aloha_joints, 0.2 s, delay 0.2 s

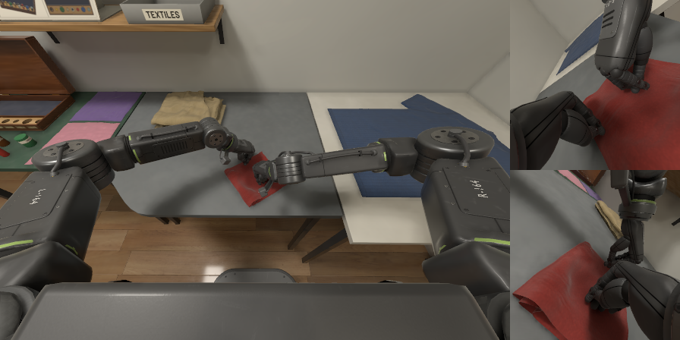R joints 81 35 -108 120 36 -55 69, 442 -18 11, 0 1 -100, 81 59 1, 0, tips 11 51 98, 18 36 103, 4 33 103, -11 38 102, -23 40 92. L joints 73 34 -91 94 79 -44 -6, 526 33 15, 0 0 -100, -43 90 0, 0, tips 10 -40 101, 17 -31 101, 2 -42 107, -11 -39 102, -23 -40 92. Torso joints 607. Base. Head 0 54. Camera 126 0 527, 58 0 -81, 0 -100 0
[1.279, 0.601, -1.590, 1.632, 1.375, -0.764, -0.100, 0.00, 0.010, -0.040, 0.101, 0.017, -0.031, 0.101, 0.002, -0.042, 0.107, -0.011, -0.039, 0.102, -0.023, -0.040, 0.092, 1.419, 0.608, -1.888, 2.087, 0.623, -0.956, 1.203, 0.00, 0.011, 0.051, 0.098, 0.018, 0.036, 0.103, 0.004, 0.033, 0.103, -0.011, 0.038, 0.102, -0.023, 0.040, 0.092, 0.607, 0.000, 0.000, 0.000, 0.002, 0.950]

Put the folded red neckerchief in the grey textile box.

[1.265, 0.568, -1.568, 1.587, 1.532, -0.803, -0.385, 0.00, 0.017, -0.062, 0.088, 0.014, -0.021, 0.095, 0.005, -0.028, 0.099, -0.011, -0.038, 0.102, -0.023, -0.040, 0.092, 1.352, 0.557, -1.848, 2.145, 0.535, -1.187, 1.423, 0.00, 0.016, 0.068, 0.086, 0.015, 0.021, 0.095, 0.005, 0.029, 0.100, -0.011, 0.038, 0.102, -0.023, 0.040, 0.092, 0.607, 0.000, 0.000, 0.000, 0.001, 0.950]
